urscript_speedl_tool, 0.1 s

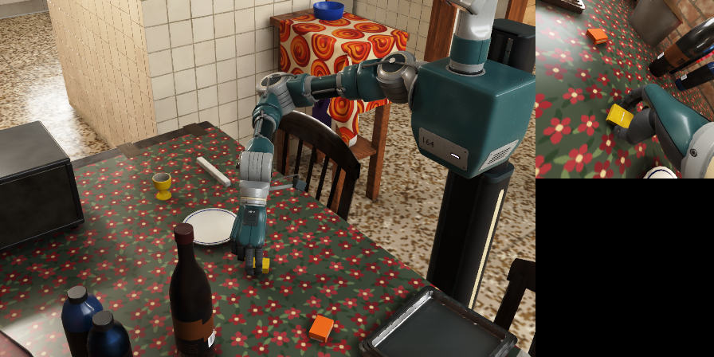R -26 842 950, 0 100 0, -14 0 -99, 33, tips 15 22 124, 24 70 125, 6 71 125, -10 40 65, -22 39 59. Camera 856, 0 54 84, 100 0 0

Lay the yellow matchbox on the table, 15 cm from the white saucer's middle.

speedl(in_tool([0.000, 0.000, 0.000, 0.00, 0.00, 0.00]), a=5)
rq_move(210)
set_thumb([0.000, 0.000, 0.000])
set_index([0.000, 0.000, 0.000])
set_middle([0.000, 0.000, 0.000])
set_ring([0.000, 0.000, -0.009])
set_little([0.000, 0.000, 0.000])
